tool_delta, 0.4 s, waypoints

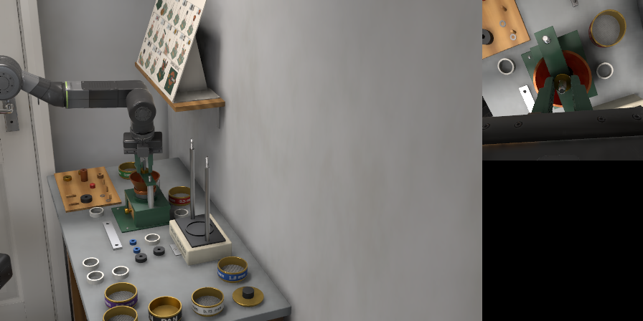R -271 822 1730, -3 96 26, 99 0 12, 23. Base. Camera 989, 1 42 91, 100 -2 0

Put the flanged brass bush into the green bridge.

R500500502500500500516 B500500500
